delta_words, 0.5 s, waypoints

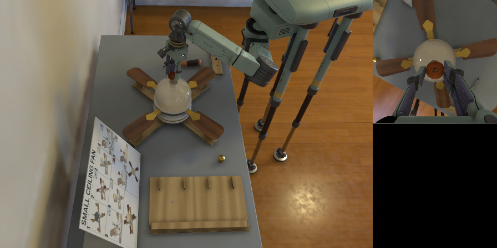R -4 1002 1034, -8 99 -6, -59 0 80, 40. Base. Camera 2042, 4 79 61, 100 -5 0

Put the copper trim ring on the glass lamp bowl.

R right 1 down 8 away 1 close 4 B500500500
